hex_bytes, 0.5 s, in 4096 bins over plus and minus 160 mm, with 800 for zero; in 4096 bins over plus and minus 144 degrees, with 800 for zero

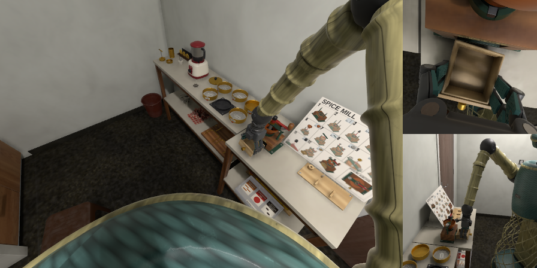R 273 689 499, 4 100 3, 49 0 -87, 87. Camera 730, 0 77 64, 100 0 0

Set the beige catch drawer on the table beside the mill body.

85E7DC7C08018057FD4EA
